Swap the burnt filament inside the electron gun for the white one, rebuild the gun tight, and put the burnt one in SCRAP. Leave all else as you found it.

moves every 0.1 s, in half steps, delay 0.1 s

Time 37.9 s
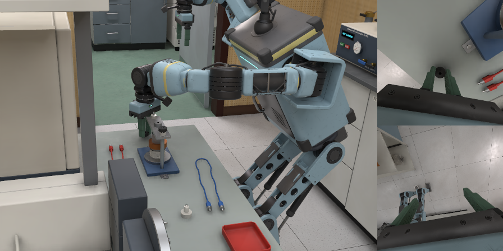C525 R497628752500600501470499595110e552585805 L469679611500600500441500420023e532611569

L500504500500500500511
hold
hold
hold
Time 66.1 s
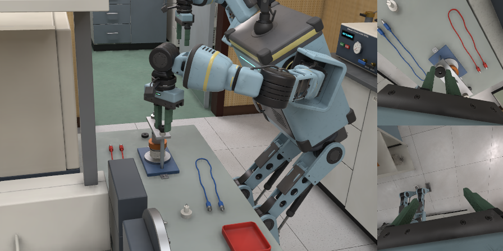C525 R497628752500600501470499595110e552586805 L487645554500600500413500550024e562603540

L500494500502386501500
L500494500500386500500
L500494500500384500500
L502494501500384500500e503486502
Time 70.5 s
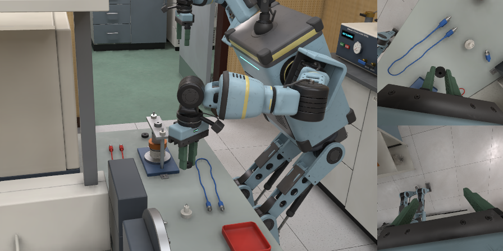C525 R497628752500600500470499595110e552586805 L507660524500600500426500433024e584608530

L516536472500604500500
L514536476498604499500
L515538479498604499500e515512495
L513540482500598500500e511508497
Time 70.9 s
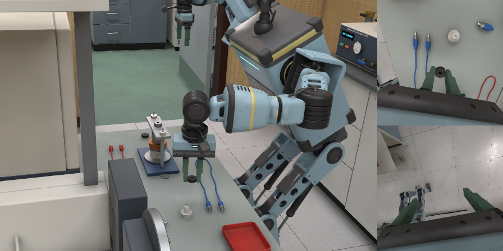C525 R497628752500600501470499595110e552586805 L510667519500600500400500504024e587612528

L509538484500588500500e510512499
L505536491500564500500e501508498
L502532497500538500500e500508500
L500524500500518500500
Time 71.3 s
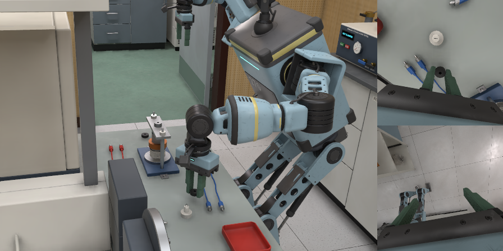C525 R497628752500600501470499595110e552586805 L513676516500600500422500562024e588614528

L500518500
L500510500
L500504500500500500510
hold
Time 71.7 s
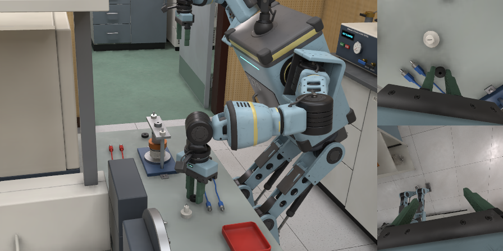C525 R497628752500600501470499595110e552586805 L513680516500600500427500568024e588615528

hold
hold
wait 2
L500480500
L499458502500504500500
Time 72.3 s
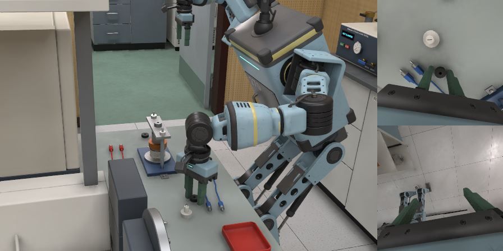C525 R497628752500600501470499595110e552586805 L513680516500600500427500568034e588616528

L496432511499510502500
L489414523499516502505
L479404541500520500500
L467406557501522498500
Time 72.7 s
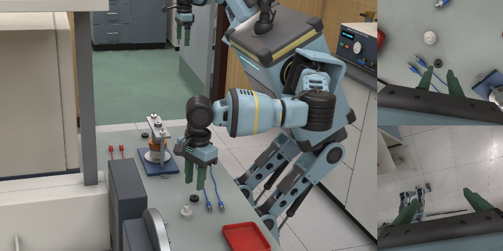C525 R497628752500600501470499595110e552586805 L511666518499600500432499573038e588612528

L458412573501522498500e455456518
L453424584498522499500
L449434591498522499500
L446444596500522500500
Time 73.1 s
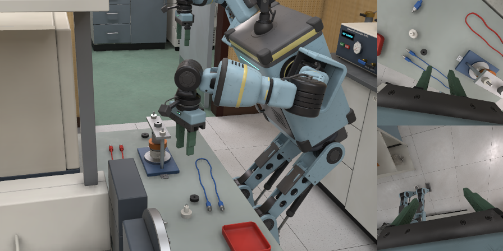C525 R497628752500600501470499595110e552586805 L503647533500600500445500583039e579604532

L444456599502522501500
L443468601500522500500
L445484598501522498500e433478544
L451500587500518500500
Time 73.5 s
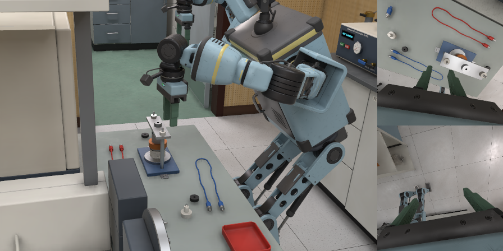C525 R497628752500600501470499595110e552586805 L491637554500600500460500591039e565598539

L466518559500514500500
L481528533502510501500
L491522511
hold
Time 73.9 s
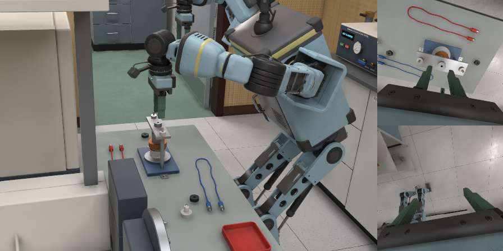C525 R497628752500600501470499595110e552586805 L483640568500600500470500595039e556597545

L500500500
hold
L500502500500500500496
L500516500
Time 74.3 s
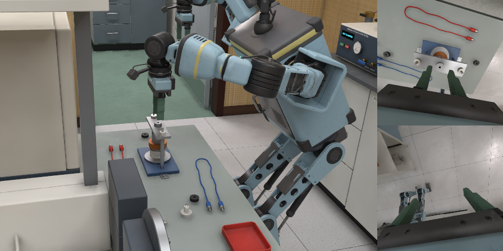C525 R497628752500600501470499595110e552586805 L483641568500600500470500596039e556598545

L500530500
L500536500
L500530500
L500518500
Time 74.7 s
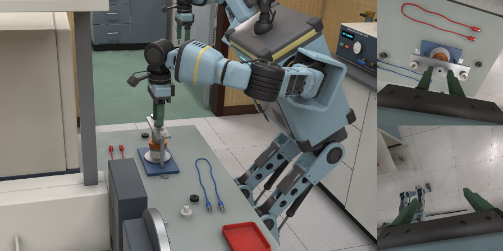C525 R497628752500600501470499595110e552586805 L483647569500600500470500596035e556600544

hold
hold
L500498500500500500478
hold
L500500500
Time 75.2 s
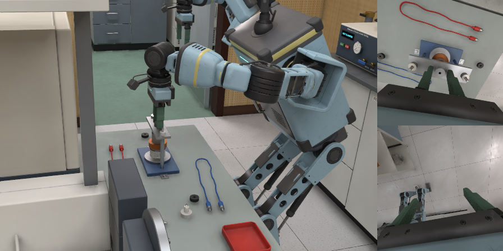C525 R497628752500600501470499595110e552586805 L483648568500600500470500596028e556601544

hold
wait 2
L500488500
L500476500
L500468500
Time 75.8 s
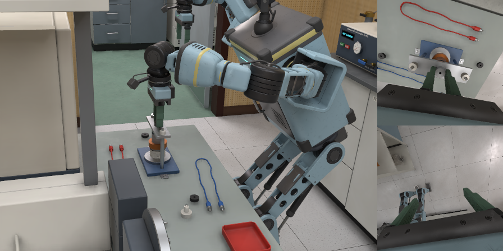C525 R497628752500600501470499595110e552586805 L483647568500600500470500596023e556601544

L502468501
L502466501
L501466503
L505468507
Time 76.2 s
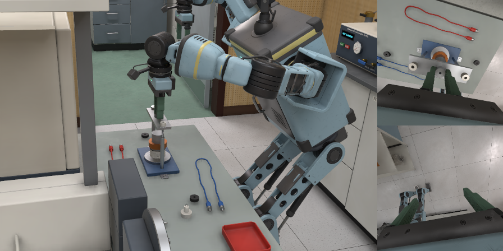C525 R497628752500600501470499595110e552586805 L483640569500600500470500596023e556598545

L510472515
L519486527e507484500
L526504538
L532526549
